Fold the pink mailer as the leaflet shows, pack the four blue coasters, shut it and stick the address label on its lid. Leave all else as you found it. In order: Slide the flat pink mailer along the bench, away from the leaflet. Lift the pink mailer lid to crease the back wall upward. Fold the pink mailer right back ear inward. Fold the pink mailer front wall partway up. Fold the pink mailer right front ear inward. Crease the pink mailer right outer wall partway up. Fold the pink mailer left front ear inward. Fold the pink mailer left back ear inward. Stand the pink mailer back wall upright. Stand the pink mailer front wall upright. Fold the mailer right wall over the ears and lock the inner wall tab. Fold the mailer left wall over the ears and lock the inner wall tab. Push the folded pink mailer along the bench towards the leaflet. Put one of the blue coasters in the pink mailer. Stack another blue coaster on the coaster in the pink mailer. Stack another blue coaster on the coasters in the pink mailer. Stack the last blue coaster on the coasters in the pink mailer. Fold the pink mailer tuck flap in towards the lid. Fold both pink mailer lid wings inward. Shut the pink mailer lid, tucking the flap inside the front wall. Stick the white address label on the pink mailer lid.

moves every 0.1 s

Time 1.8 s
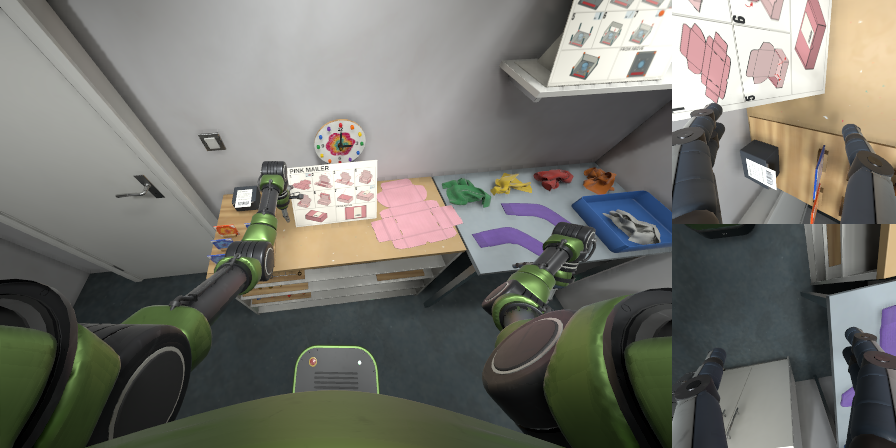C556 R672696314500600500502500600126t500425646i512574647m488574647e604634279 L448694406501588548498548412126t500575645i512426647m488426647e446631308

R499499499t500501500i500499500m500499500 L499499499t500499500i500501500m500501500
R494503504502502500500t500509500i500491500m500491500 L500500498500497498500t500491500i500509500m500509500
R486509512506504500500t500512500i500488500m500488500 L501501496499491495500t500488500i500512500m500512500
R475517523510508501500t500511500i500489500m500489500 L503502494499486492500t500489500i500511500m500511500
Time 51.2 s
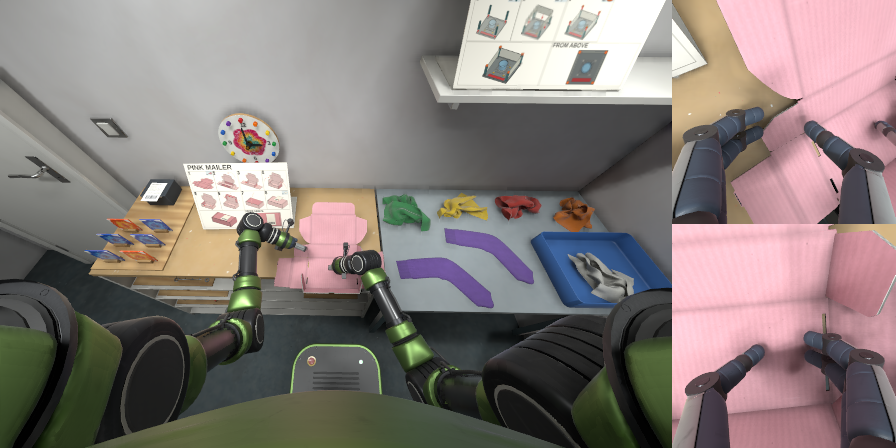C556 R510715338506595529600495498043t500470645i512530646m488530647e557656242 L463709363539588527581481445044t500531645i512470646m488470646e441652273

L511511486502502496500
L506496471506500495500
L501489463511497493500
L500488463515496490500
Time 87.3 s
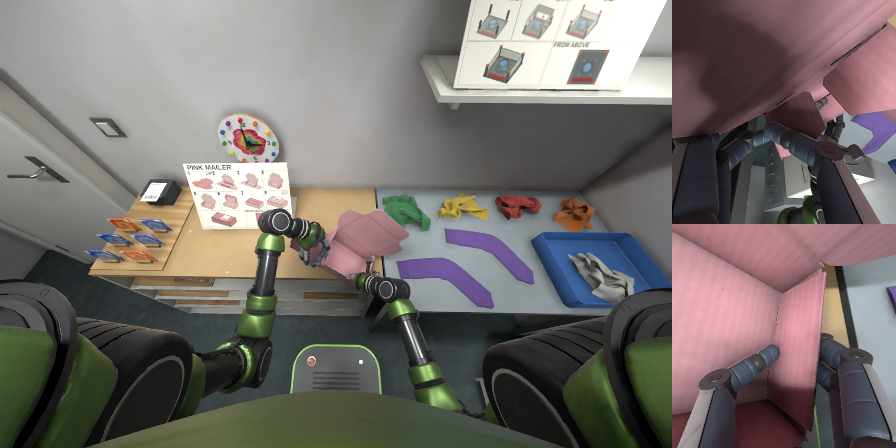C556 R529715331504585553600498496012t500487642i512523647m488510644e561652217 L490678332524594477587489547000t500488636i512459647m488481643e447656256

R499501498m500494497 L522492505507521511500t500495499i500511498m500508498
L523493506507521511500i500512499
L524494507507521511500t500499500i500510499m500507499
L525496507507521510500t500500501m500506500
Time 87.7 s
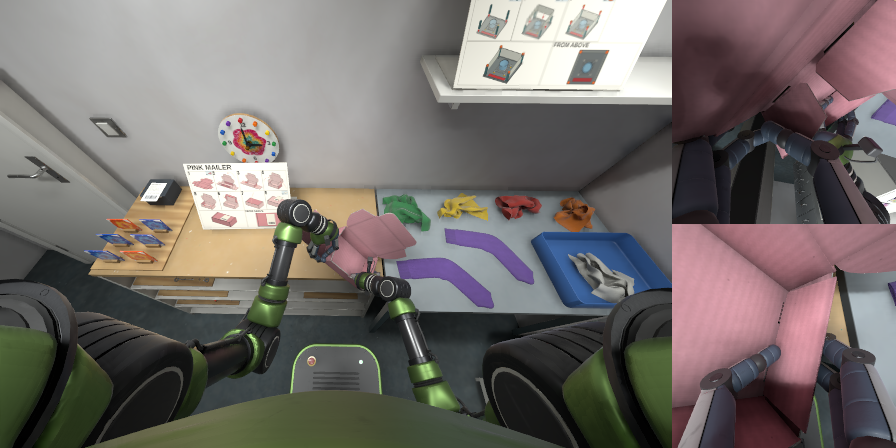C556 R529715331503586551600500494012t500488642i512525648m488510644e561653218 L495676334508598480596498528000t500486636i512457646m488481644e451654264

L526498508507521510500t500498499i500514499m500509498
Rm500492497 L527500508506522510500
L529502509506522511500
L530505510505523511500
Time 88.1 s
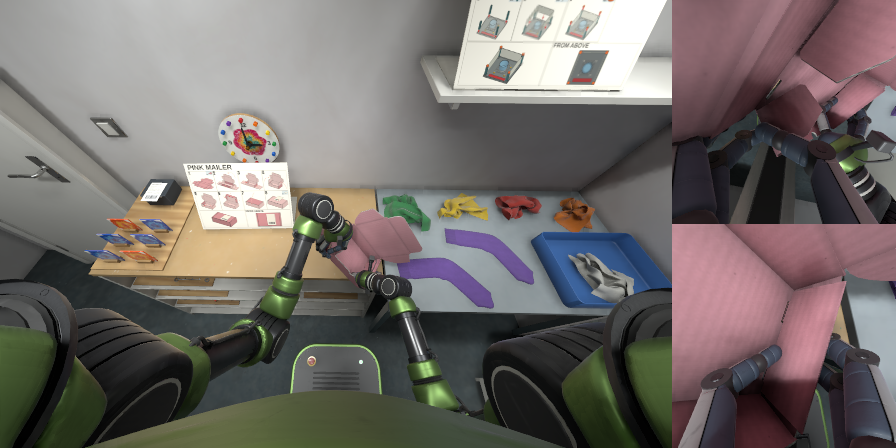C556 R530715332503587548599503490014t500489641i512530647m488510644e560653219 L502674337490599490599511505000t500480632i512451645m488477645e456652270

L532507511505523511500
L533510511504524511500t500506505
R500500500500499500500 L496500498498496497500
L500500500500499500500
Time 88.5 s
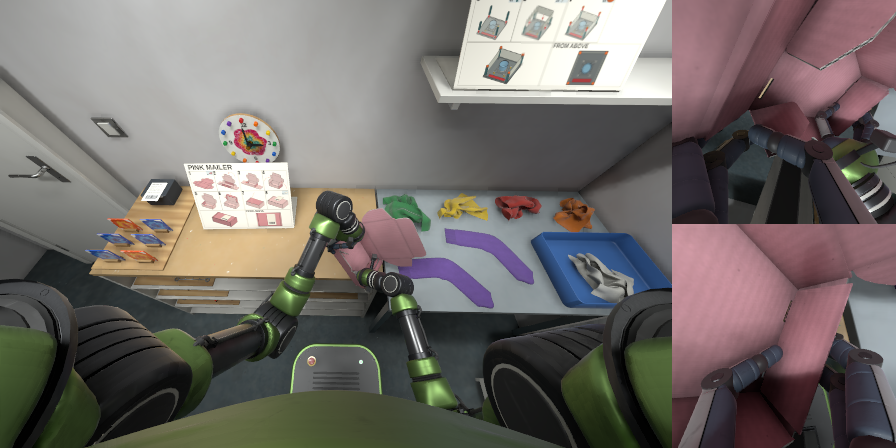C556 R531715332500589545598508484014t500490641i512530647m488511644e559653220 L504674339482598498598518497000t500477630i512449645m488476646e461651273

R499502499503496496500 L499502500498500500500
Ri500473493
hold
hold
Lt500512507i500500501m500490500
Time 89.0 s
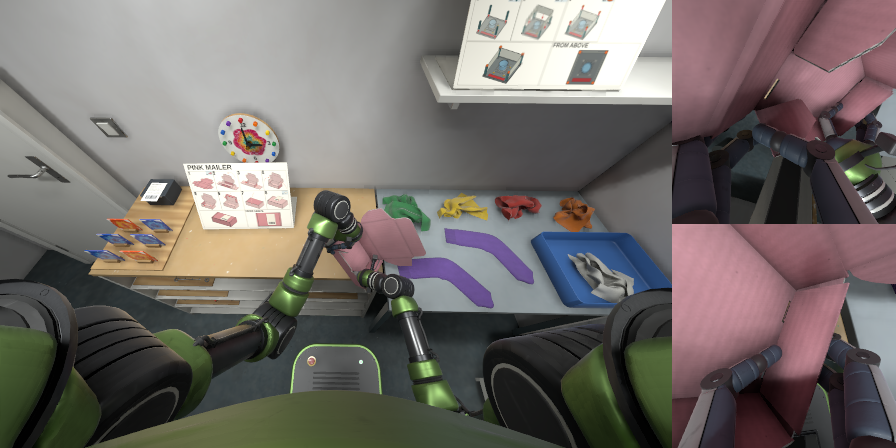C556 R531715332501588547599507485013t500489641i512530647m488510644e560653219 L504673339479598498598521495000t500478630i512452646m488478646e461651272

Lt500512506i500500501m500491499
Li500501500
Lt500514509m500491499
Lt500518513m500497500
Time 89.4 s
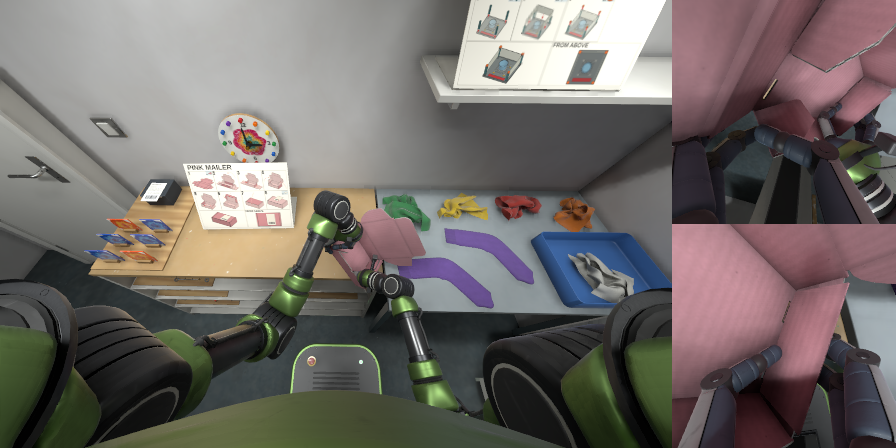C556 R531715332501588547599507485013t500489641i512530647m488510644e559653219 L504673339480598499598520495006t500481629i512447645m488469645e460651272

Lm500500501
hold
hold
Lt500511504m500502500
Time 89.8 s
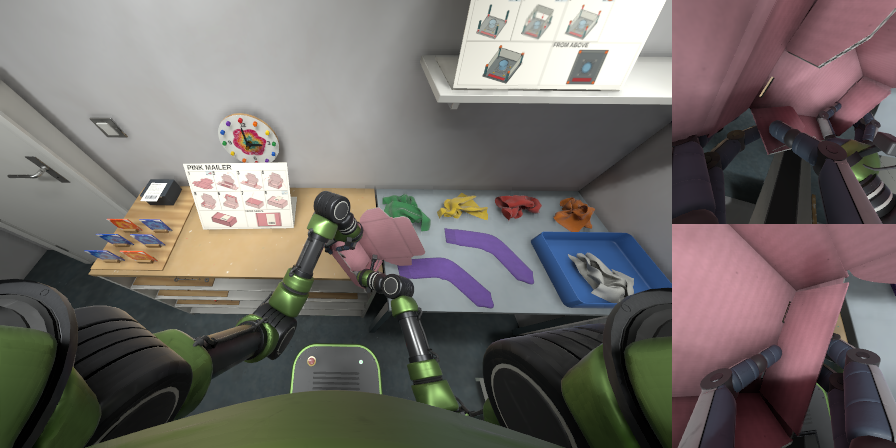C556 R531715332501588547599506486013t500489641i512529648m488509644e559653219 L505674339480598499598520495022t500496641i512445645m488469646e460651272

Lt500509501
Lt500507498
R498502499 Lt500506498
Lt500501498
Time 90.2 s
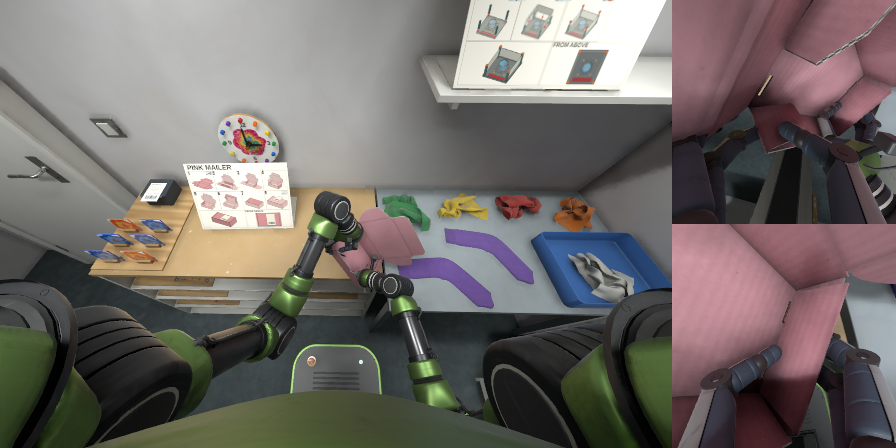C556 R531715332501588547599506486013t500489641i512529647m488509644e559653219 L505674339480598498598520494030t500504640i512444645m488470646e460651272

Lt500496499
L500502500499500499500
R497502498501496496500 L491507500498497494500
R497502498502495495500 L482513499496494488500
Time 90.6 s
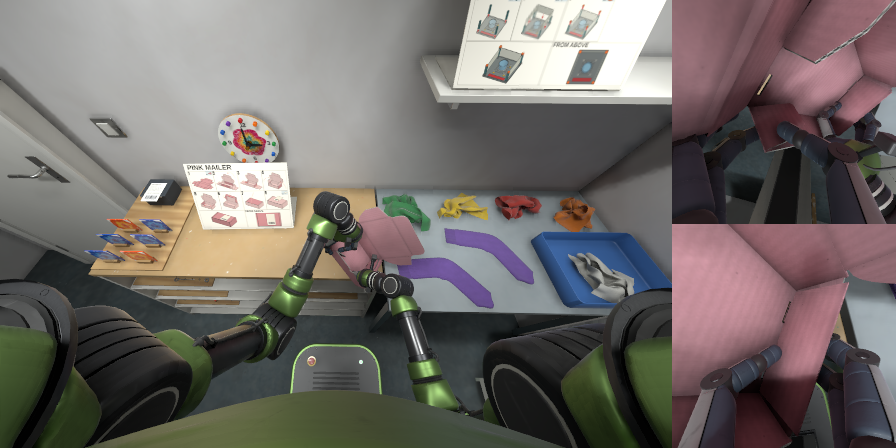C556 R530715332501588547599506486013t500489641i512529647m488509644e559653219 L505674338480598498598519495027t500501639i512444645m488470646e459651271

R496502498502495495500 L474519497495492483500
R496501498502495495500i500475493m500494497 L470522496495490481500i500507501
R496500498501495496500t500513494i500478494 L470525494496490481500i500504500
R497500498501495496500 L472527493496489482500i500501500
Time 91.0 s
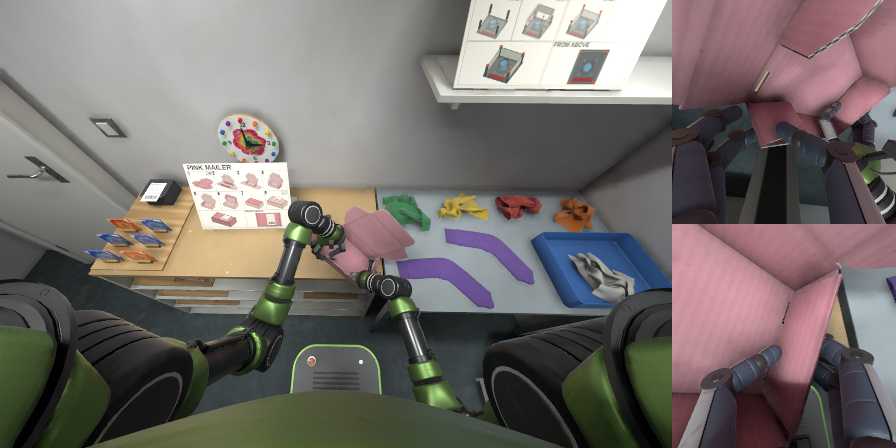C556 R530715332503587549600502490008t500490641i512522647m488509644e560653218 L496681337502600491600499505024t500500639i512449645m488469646e452654263

R498501498501496497500t500513494i500483495m500493497 L474528491497489483500i500501500m500502500
R498501498502497497500 L476529490497489485500m500504500
R498501498502497497500 L478530489498489487500m500505499
R498501498502497497500i500486496m500491497 L480531488498489489500m500507499
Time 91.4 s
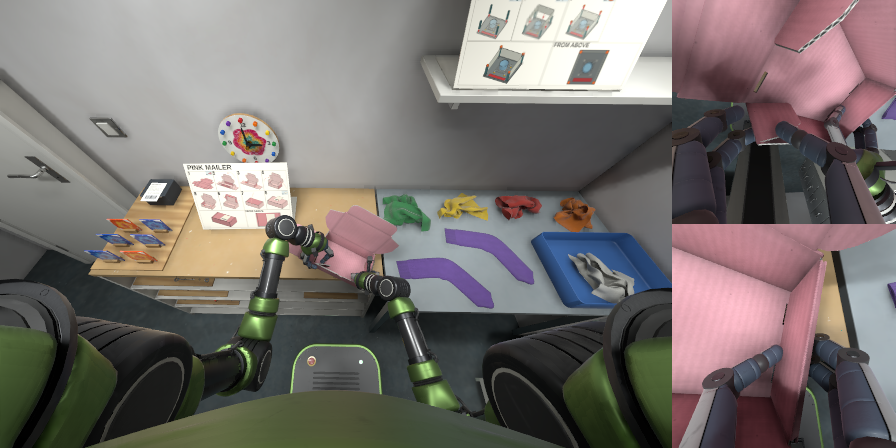C556 R529715331504586551600499494005t500491641i512518647m488509644e561653218 L488691334521597489596481518023t500500639i512449645m488470646e447656253

R498501498501497497500 L482533487498490490500m500507499
R499501498501497498500 L484533486498490492500
R499501499501498498500t500513494i500489497m500490496 L487533486498490494500
R499501499502498498500 L489533485498490496500
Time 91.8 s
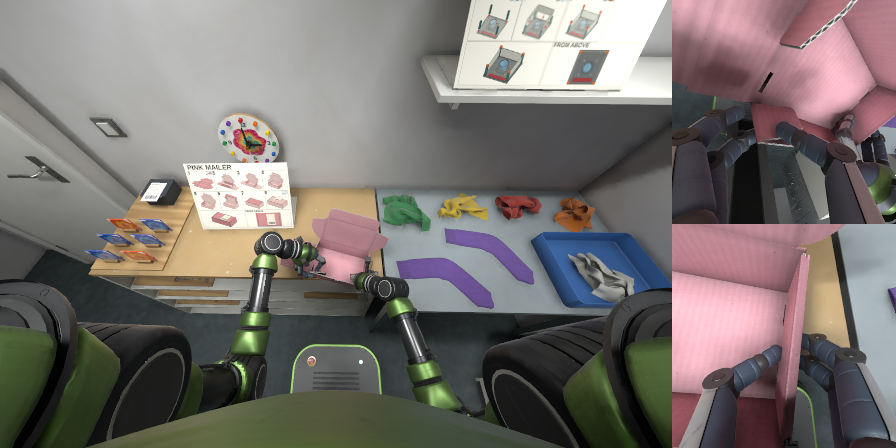C556 R529715331505585552600496497004t500491641i512516646m488510644e562653218 L483702330533594489591472530021t500500639i512450645m488474646e446656245

R499501498502498498500 L492534484498491497500
R499500498502497498500t500514493i500492497m500488495 L493534484498492499500
R499500498501497498500 L495532485498492500500
R499501499501498498500 L496528486498493501500m500491501
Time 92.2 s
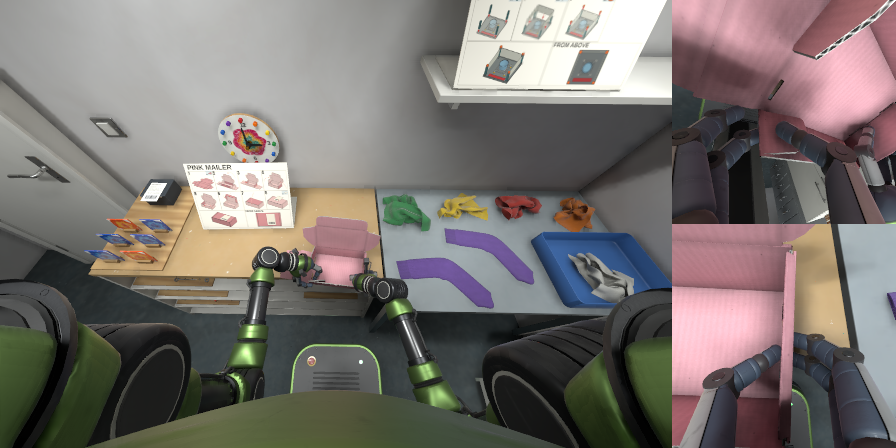C556 R528715331506584554600493500004t500491641i512514646m488510644e562653218 L480713326536593490587470540020t500500639i512450645m488476645e446656238

L498519490m500493501
Rt500515493i500494498 Li500501500
Lm500499500
Rm500486494
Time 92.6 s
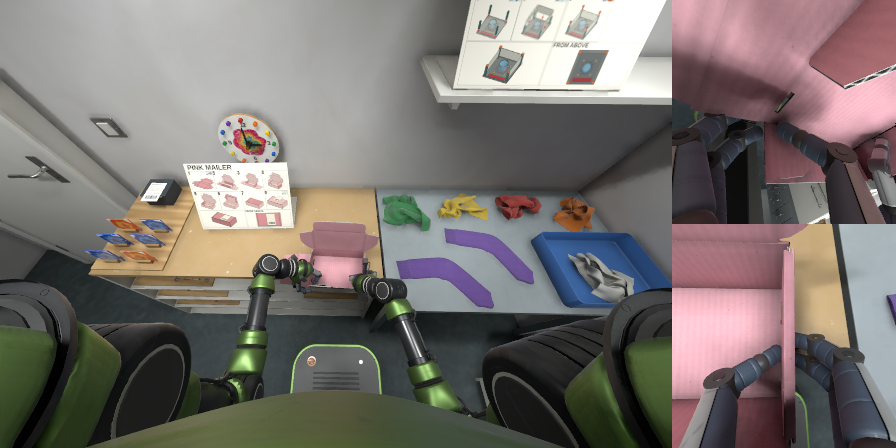C556 R528715331507584554600492501004t500492641i512514646m488511645e562653218 L480718323536593491585471544024t500501639i512450645m488469646e446656236

Lm500501500
Li500501500
L496500499
L490499499
L483496497
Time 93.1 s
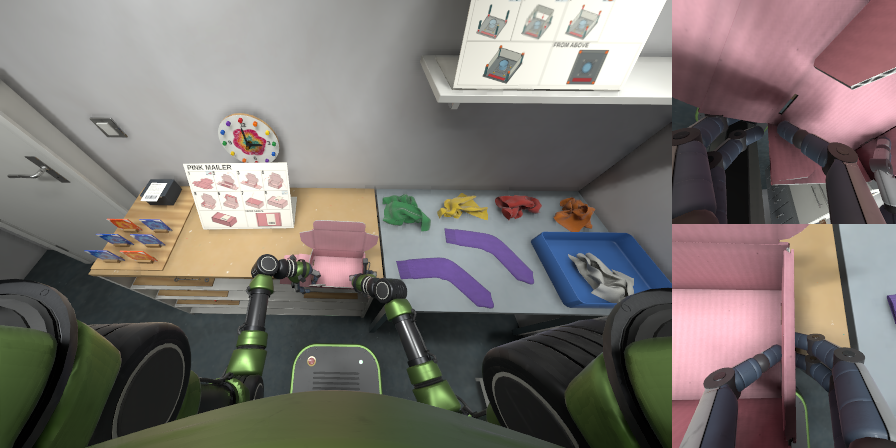C556 R528715331507584554600492501004t500492641i512514646m488511645e562653218 L478718323536593491585471544024t500502640i512450645m488470646e446656236

L479492493
L479483491
L483472491i500501500
Ri500494498m500484493 L490459494
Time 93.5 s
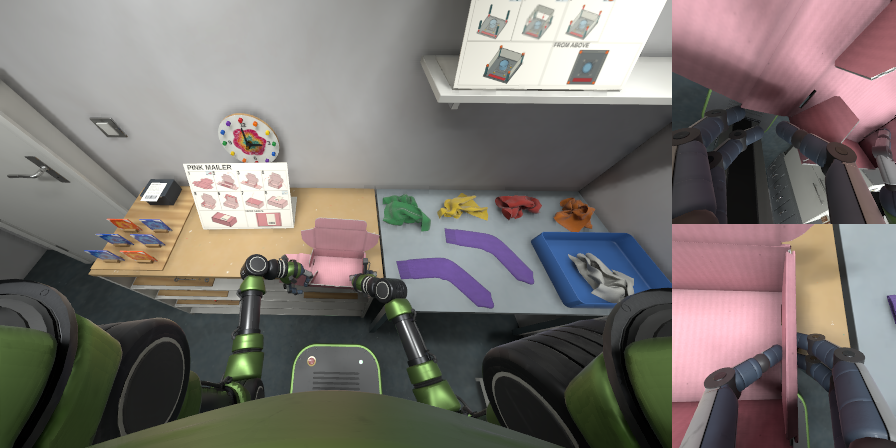C556 R528715331507584554600492501004t500492641i512515646m488511645e562653218 L471712321536593491585471543023t500500639i512451645m488470646e447655233

L497450498500500500500
L502450500
L504457501
L503470500
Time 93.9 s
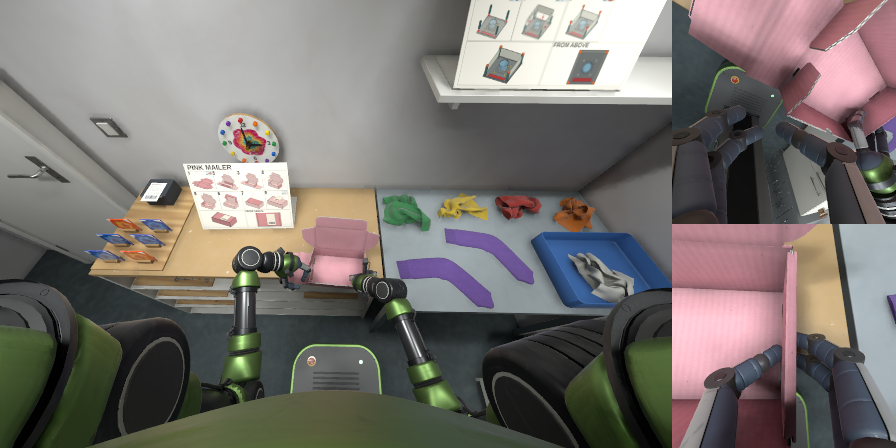C556 R528715331507584554600492501004t500492641i512515647m488511645e562653218 L471696321536593491585471544022t500500639i512451645m488470646e447655232

R500500499
hold
hold
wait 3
L500499499
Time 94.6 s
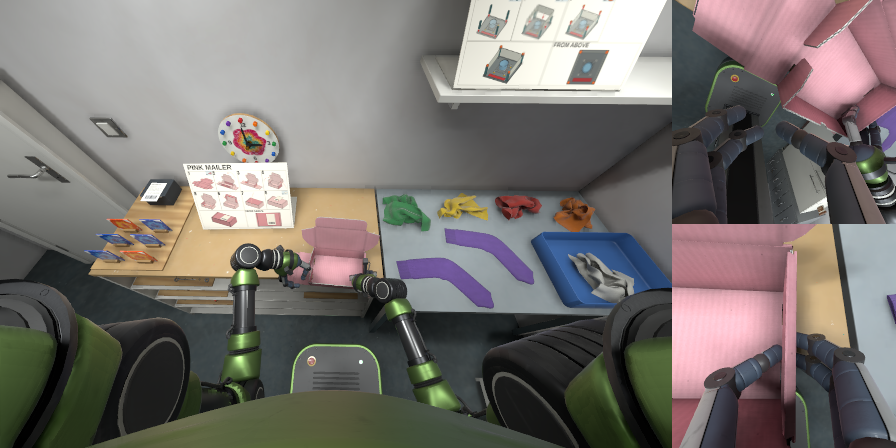C556 R528715331507584554600492501004t500492641i512515647m488511645e562653218 L472694321536593491585471543022t500500639i512451645m488470646e447655233

hold
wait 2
R501502499500496500500 L509498504502504505500t500511506i500507501m500504500
R501502499500493499500t500514492i500495499 L518495510504509509500i500514501m500511500
L527493514506513513500i500514501m500511500
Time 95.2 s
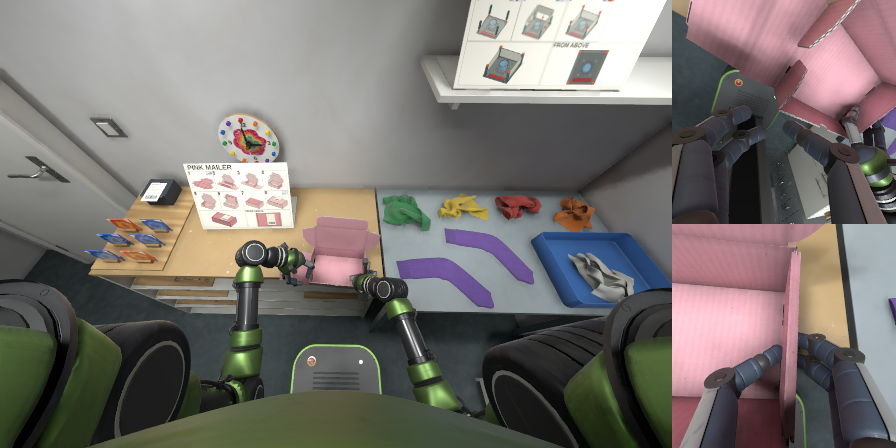C556 R528715331505584555599491505004t500492641i512516647m488511644e562653219 L475693323530595491589476538024t500509644i512459646m488476646e447656235

R500502499500496500500 L530491514506515515500t500504502i500512500m500511500
L531490513506516515500i500512500m500511500
Rt500514493i500493498 L530488511506517515500i500512500m500509500
L530488509506518514500i500512500m500504500
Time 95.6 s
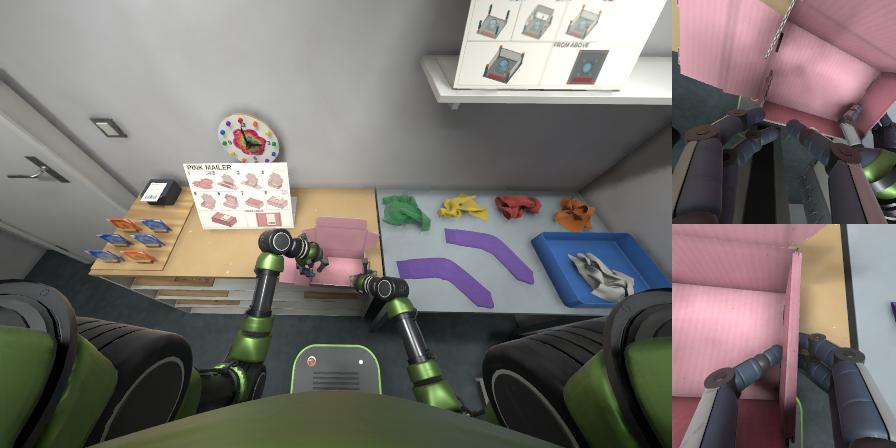C556 R528715331504584555599491507004t500492641i512516647m488511644e561653219 L483690327513599494597488522015t500511645i512471646m488487646e445656243

L529487508506518514500i500512500m500503500
L529487508505518514500i500512500
L528487508505518513500i500512500
L528487508504519513500t500495498i500501499m500503499
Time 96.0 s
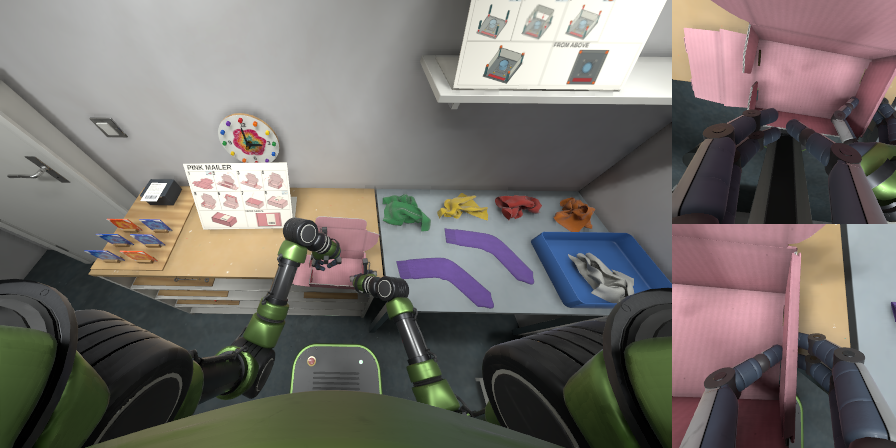C556 R528715331504584555599491507004t500492641i512516647m488511644e561653219 L493686330494600500600506498006t500511645i512487647m488489646e449656253

L528488508504519513500t500500501i500502500m500501500
R500502499 L528488509504519514500t500498499i500503499m500502499
L528489511504519514500t500494497i500508498m500506498
L528490513503518514500t500501500i500501500m500499500
